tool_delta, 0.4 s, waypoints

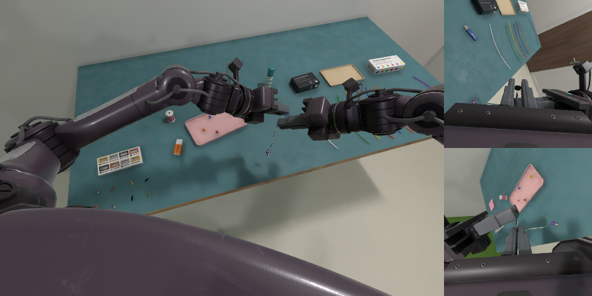R 156 456 346, -69 63 36, 66 75 -5, 3. L 154 447 383, 83 51 24, 56 -75 -35, 11. Camera 1475, 0 86 51, 100 0 0

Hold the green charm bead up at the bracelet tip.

R508499500500500500498 L500500500500499501497
